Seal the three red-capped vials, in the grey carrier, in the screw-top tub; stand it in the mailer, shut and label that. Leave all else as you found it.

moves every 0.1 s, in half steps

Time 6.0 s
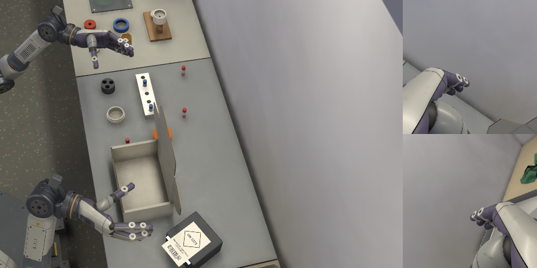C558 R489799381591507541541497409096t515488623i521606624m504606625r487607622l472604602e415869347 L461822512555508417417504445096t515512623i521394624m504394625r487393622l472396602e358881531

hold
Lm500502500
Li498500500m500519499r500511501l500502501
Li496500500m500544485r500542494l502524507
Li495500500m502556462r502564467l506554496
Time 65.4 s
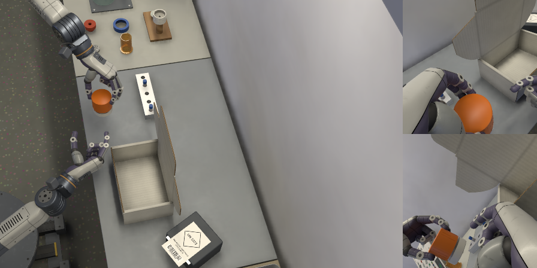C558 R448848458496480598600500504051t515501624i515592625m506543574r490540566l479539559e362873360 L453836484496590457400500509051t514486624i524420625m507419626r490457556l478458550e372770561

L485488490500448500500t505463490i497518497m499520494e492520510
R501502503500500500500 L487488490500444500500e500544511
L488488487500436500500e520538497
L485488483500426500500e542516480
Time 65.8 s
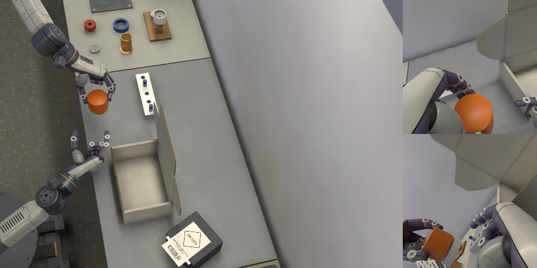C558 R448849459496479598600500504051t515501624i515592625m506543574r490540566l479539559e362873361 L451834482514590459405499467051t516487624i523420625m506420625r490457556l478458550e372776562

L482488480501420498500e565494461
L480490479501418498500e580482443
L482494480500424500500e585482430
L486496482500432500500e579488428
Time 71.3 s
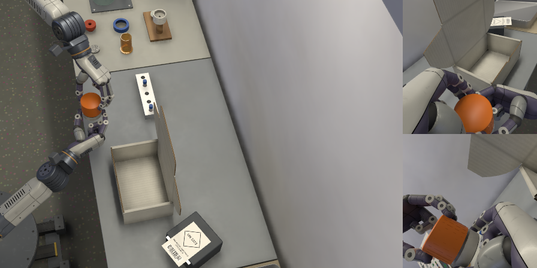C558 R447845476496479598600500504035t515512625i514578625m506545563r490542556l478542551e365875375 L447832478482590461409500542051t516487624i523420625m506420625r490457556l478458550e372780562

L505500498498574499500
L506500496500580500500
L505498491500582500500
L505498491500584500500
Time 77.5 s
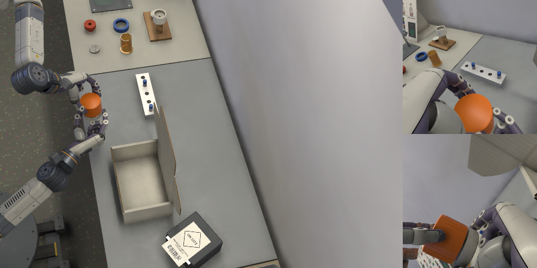C558 R447845476496480598600500504033t515513624i516580626m506543572r490540563l479540557e365875375 L446832477540590482458500409051t516487624i524420625m506420625r490457556l478458550e397779542

Rt503537490i503464489m500500497r500500497l501501498
Rm500500497l501501498 L500500500500506500500t502463490
Rm500500497r500500497l501501498 L501500503500518500500
Ri505465490m500500497r500501497l500500498 L500498504500532500500
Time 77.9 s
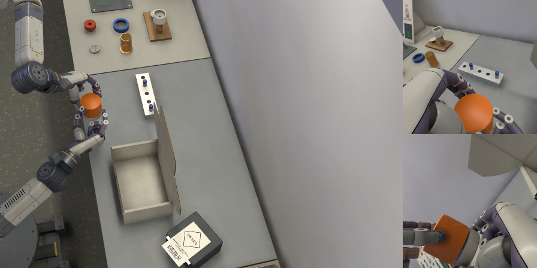C558 R447845476496479598600500504033t515513625i513579625m506543568r490540560l479541554e365875375 L447832477538590479453500412051t516487624i523420625m506420625r490457556l478458550e395779544

L500498504500546500500e453496548
Rm500500497r500501498l500500498 L502500505500560500500
L504500506500572500500e420500568
Rm500501498r500501498l500501498 L504500506500578500500
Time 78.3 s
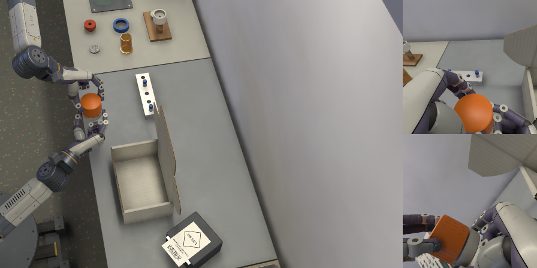C558 R447845476496480598600500504033t515513625i513579625m506543565r490541558l479541552e366875374 L447832478529590468427500432051t516487624i523420625m506420625r490457556l478458550e383779555

L505498504498580499500
L506500502498582499500
Rm500501499r499502499 L506500502498584499500e455490523
L506498500498578499500
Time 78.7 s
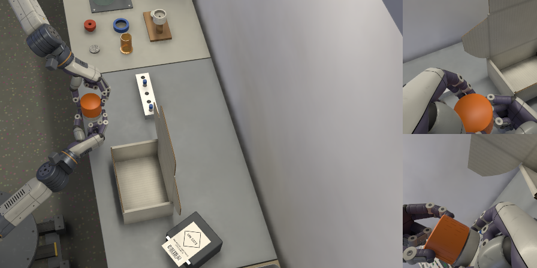C558 R447845476496480598600500504034t515513625i513579625m506545564r490542556l478541551e365875374 L447833478503590457401499490051t516486624i523420625m506420625r490457556l478458550e371780563

L506498500499570497500
L506500500499564497500
L507498498498564499500e519544495
L507498498500568500500
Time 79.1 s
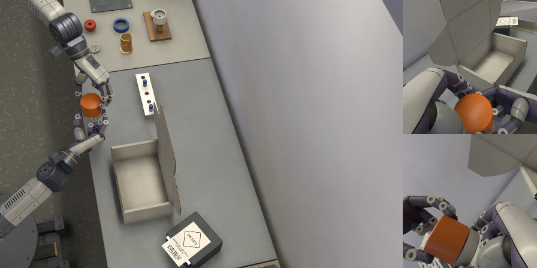C558 R447845476496480598600500504034t515513625i513579625m506545563r490543556l478542551e365875374 L447832478486590459405500531051t516487624i523420625m506420625r490457556l478458550e372783563

L506500496500574500500
L506498496498580499500
Rt501538489 L505500493498582499500
L505500493500582500500t501463490
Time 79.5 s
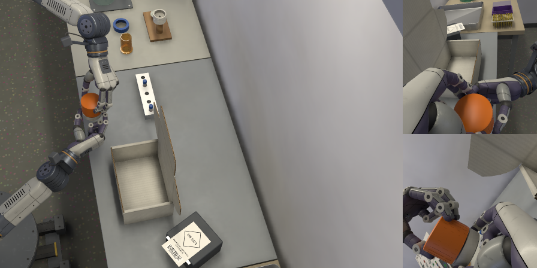C558 R447845476496479598600500504034t516513625i513579625m506545563r490543556l478542551e365875375 L448832478465590473439500579051t516487624i523420625m506420625r490457556l478458550e384792556

L503500493501582498500
L503498493501582498500e577504423
L501498492500580500500e570496420
L501500492500580500500e568486413
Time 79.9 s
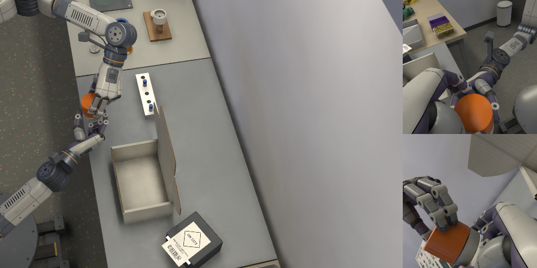C558 R447845476496479598600500504034t515514624i513580625m506545563r490543556l478542551e365875375 L448832477457590493486500599051t515487624i523420625m506420625r490457556l478458550e399794540

L500500494500572500500e554484420
L500498496503564499500
L497498497503548499500
Rt501537490i506464490 L499498497503534499500
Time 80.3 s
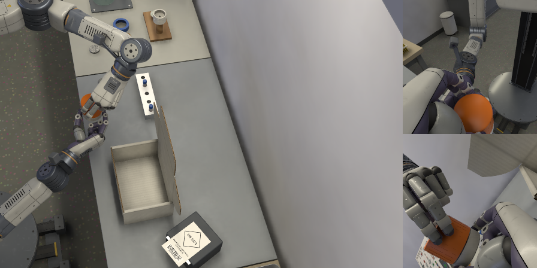C558 R447845476496479598600500504034t515513624i513580625m506545563r490543556l478542551e365875375 L448833477458590514533501594051t515487624i523420625m506420625r490457556l478458550e408792526

L501498498503520499500
L500500500500508500500
L500500500500502500500
hold
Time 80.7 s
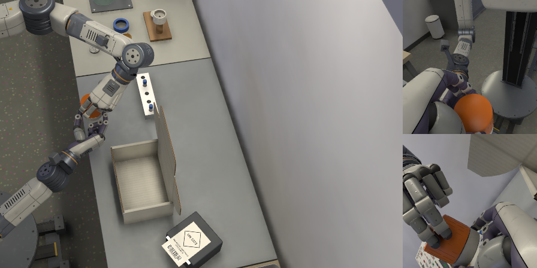C558 R447845476496480598600500504034t515513624i514580625m506545563r490543556l478542551e365875375 L448833477461590519545500589051t515487624i523420625m506420625r490457556l478458550e409792524

hold
Rt500523496i503478496
Rt500504500i501496500
Rt500498500i500502500
Rt500496500i500503500
Rt500491499i500507500m500499502r500499501l500499501
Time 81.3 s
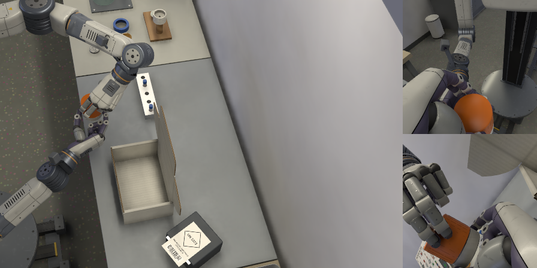C558 R447845476496480598600500504038t515511625i514583625m506545563r490543556l478542551e365875375 L448833477461590520545500589051t515487624i523420625m506420625r490457556l478458550e409791524

Rt500490499i501511500m500499505r500499502
Rt500494500i500508500m500498507r500498506l501498505
Rt500499500i500501500m500499507r500499504l501499504
Ri500497500m500500506r500499507
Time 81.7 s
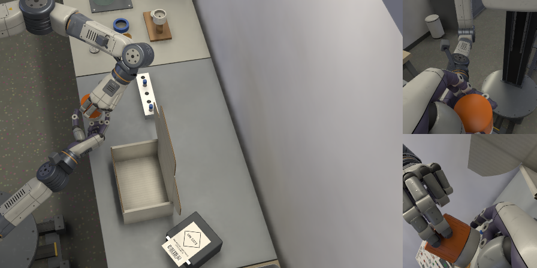C558 R447845476496480598600500504050t515503624i515592625m506543570r490541561l478539555e365875374 L448833477461590520545500589051t514486624i523420625m506420625r490457556l478458550e409791523

Rt500502500l500500502
Rr500499504
Rm500500501r500500502l500500502
L500500500500496500500
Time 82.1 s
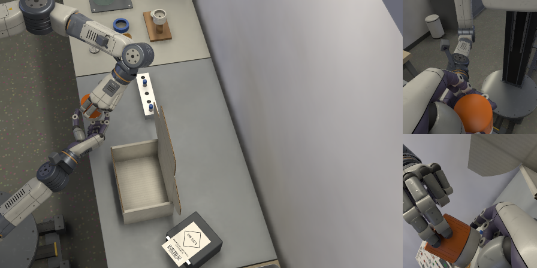C558 R447845476496480598600500504047t515504624i515589625m506544574r490540565l478539557e366875374 L448833477461590520545500589051t514486624i523420625m506420625r490457556l478458550e409791523

Rl501500502 L501498503500484500500
L500498504500470500500
L500500504500456500500e475500548
Rl500500501 L500500504500442500500
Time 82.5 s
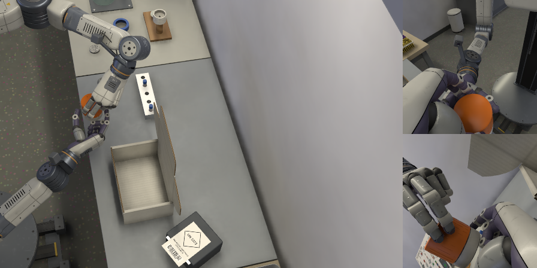C558 R447845476496480598600500504047t515504624i515589625m506543574r490541566l479539559e366875374 L448833477458590512527500596051t514486624i523420625m506420625r490457556l478458550e406792529

L500498506500426500500
L499498508498416499500e429496595
L498498510498412499500
L496498509500410500500
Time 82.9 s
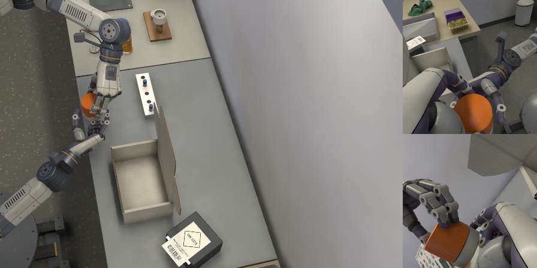C558 R447845476496480598600500504047t515504624i515589625m506543574r490541566l478539559e365875375 L448833478459590484463500593051t514486624i523420625m506420625r490457556l478458550e393791547

L495500507500410500500
L496500505501412498500e418470563
L494498504501412498500
L494498504500414500500t504463490e440440533
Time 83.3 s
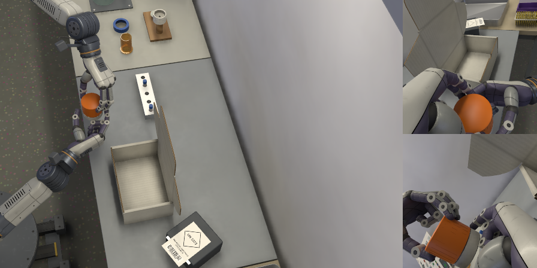C558 R447845476496480598600500504047t515504624i515589625m506543574r490541566l478539559e365875375 L447833478476590464415499553051t514486624i523420625m506420625r490457556l478458550e377786560

L493498502498426499500
L494498500498434499500
L494500500500438500500e482484508
L496500500500436500500e496520505
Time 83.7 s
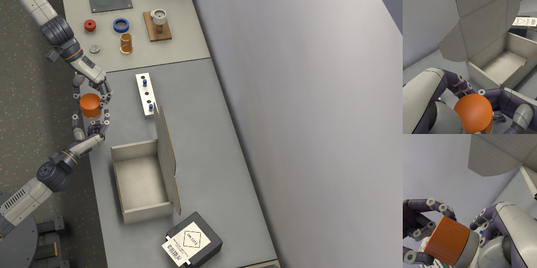C558 R447845476496480598600500504047t515504624i515589625m506543574r490541566l478539559e366875374 L447833478496590457400500509051t515486624i523420625m506420625r490457556l478458550e370777563

L497500501500430500500e511536498
L498498499500422500500
L497498497500416500500
L495498496498412499500
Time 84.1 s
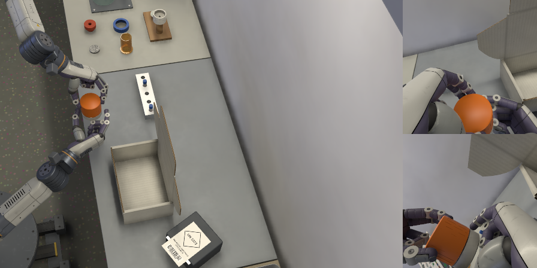C558 R447845476496480598600500504047t515504624i515589625m506543574r490541566l478539559e365875375 L446833478516590460407499462051t515486624i523420625m506420625r490457556l478458550e375782561

L495498496501410498500
L498500495500420500500e588490429
L498500495502432501500e577478429
L499500497502458501500
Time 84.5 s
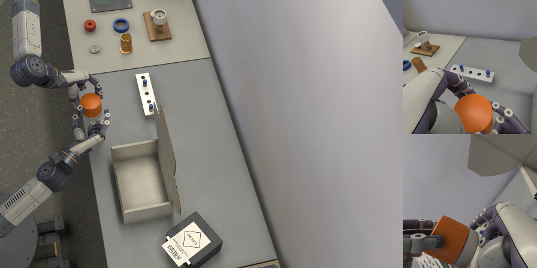C558 R447845476496479598600500504047t515504624i515589625m506543574r490541566l478539559e365875375 L446832477537590476445500416051t515486624i523420625m506420625r490457556l478458550e391781548

L498498499502482501500
hold
hold
hold
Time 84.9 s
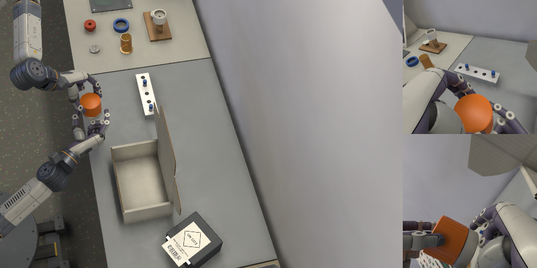C558 R447845476496480598600500504047t515504624i515589625m506543574r490541566l478539559e366875374 L446832478538590477449500414051t515486624i523420625m506420625r490457556l478458550e394780545

L501500498
hold
hold
hold
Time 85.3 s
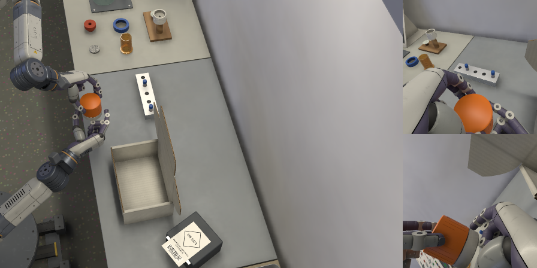C558 R447845476496480598600500504047t515504624i515589625m506543574r490541566l478539559e366875374 L446832477538590477448500414051t515487624i523420625m506420625r490457556l478458550e394780545

hold
Rt500502500i500498500 L500500500500498500500
Rt500506500i500494500 L500500500500488500500
L501500498500478500500
Rt500506500i500495500 L500500496500484500500
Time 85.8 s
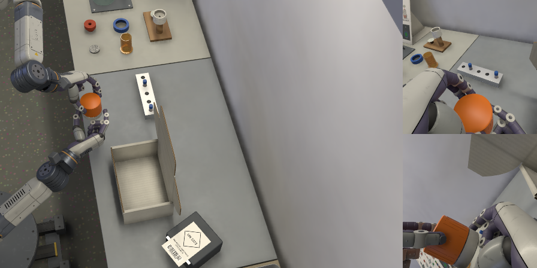C558 R447845476496480598600500504040t515509624i515584625m506543574r490541566l478539559e366875374 L446833478540590480455500411051t515486624i523420625m506420625r490457556l478458550e396781543

Rt500505500i500495500 L499500497
Rt500504500i500495500
Rt500499500i500499500
Rt501513499i502487499m500500499r500500499l501500499 L499498502500510500500
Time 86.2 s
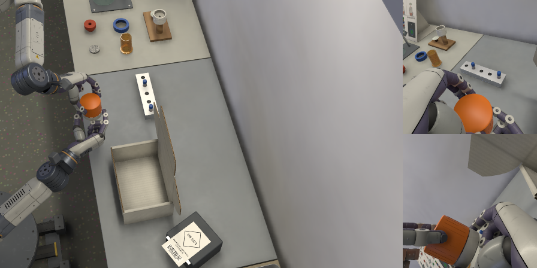C558 R447845476496480598600500504037t515511624i515582625m506543574r490541566l478539559e366875374 L446833477540590481458500409051t515487624i523420625m506420625r490457556l478458550e397781542

Rt502527496i503474495m500500497r500500497l501500497 L502498501500522500500e479492522
Rt503537492i504465491 L501500503500534500500
Rm500500497r500500497 L502500505500546500500
Rt503537490i504464490m500500497r500500497l500500498 L504498506500560500500e432498564
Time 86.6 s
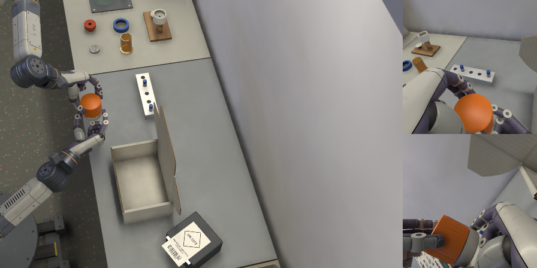C558 R447845476496480598600500504033t515513624i515580625m506544571r490540563l479539557e365875375 L446833477536590475442500418051t515487624i523420625m506420625r490457556l478458550e390780549

Rm500500497l501500498 L504500506500572500500
Rm500500497r500500497l500501498 L504500506500576500500
Rm500500497r500500497l500501498 L505500504500578500500e428504547
L506500502499578502500
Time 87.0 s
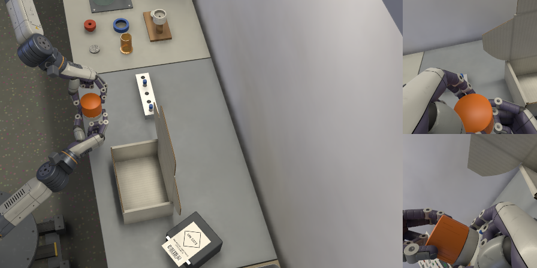C558 R447845476496480598600500504033t516514624i516580625m506544567r490540560l479540554e365875375 L447833478516590460407500462051t516487624i523420625m506420625r490457556l478458550e375781560

Rm500500497r500501497l500501498 L506502500497576501500
L506502500498572499500e477488510
L506500502498566499500
Rm500501498r500501499l500501499 L506500500500562500500
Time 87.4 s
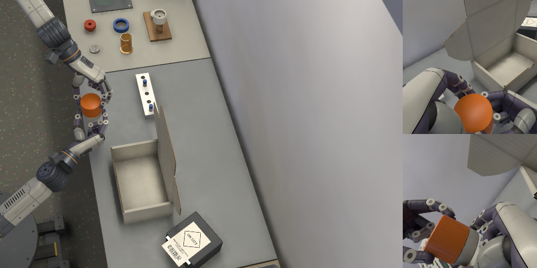C558 R447845476496480598600500504033t516514624i516580625m506544564r490541557l478541552e365875375 L447833478494590457401500513051t516487624i524420625m506420625r490457556l478458550e370779563

L507500498500562500500e519536495
L507500498500566500500e533558487
Rr500501499 L505502498499570502500
L506502496500576500500
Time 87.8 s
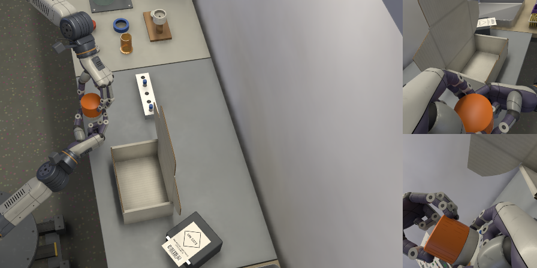C558 R447845476496480598600500504033t516514624i516580625m506545563r490542557l478542551e365875375 L448833478476590464417500555051t516487624i524420625m506420625r490457556l478458550e376788561

L505500493500578500500
L503500493500578500500
L502500494500568500500
L501500496500556500500e552502454
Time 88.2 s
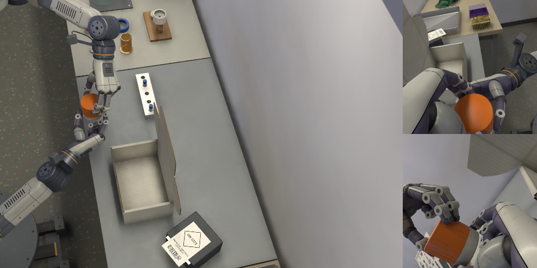C558 R447845476496479598600500504033t516514624i516580625m506545563r490543556l478542551e365875375 L448833477461590480455500589051t516487624i524420625m506420625r490457556l478458550e388794551

L501500496500542500500
L501500498500530500500t501463490
L501500498500516500500
L500500500
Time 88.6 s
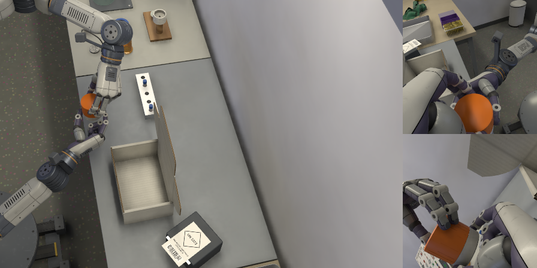C558 R447845476496479598600500504033t516514624i516580625m506545563r490543556l478542551e365875375 L448833477457590489477501597051t516487624i524420625m506420625r490457556l478458550e395794546

hold
hold
hold
L500500500502506501500
L501500498502514501500
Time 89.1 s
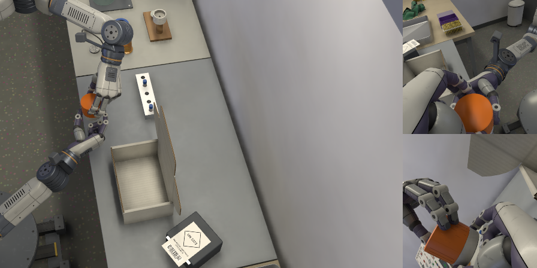C558 R447845476496480598600500504033t516514624i516580625m506545563r490543556l478542551e365875375 L448833477457590490478500598051t516487624i524420625m506420625r490457556l478458550e395794545

L501500498500522500500
L501500496500530500500
L501500496500540500500t500463490
L500500496500546500500
